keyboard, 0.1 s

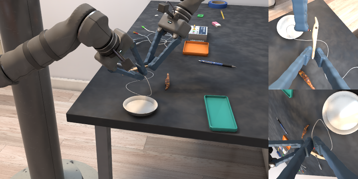R 19 402 833, 51 72 47, -61 69 -40, 0. L 53 407 904, -52 78 -35, -56 0 83, 6. Camera 487, 0 48 88, 100 0 0

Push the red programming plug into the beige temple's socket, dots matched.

R> a2 s4 k2 q2 j2 L> a4 f2 s2 q1 j1 x6
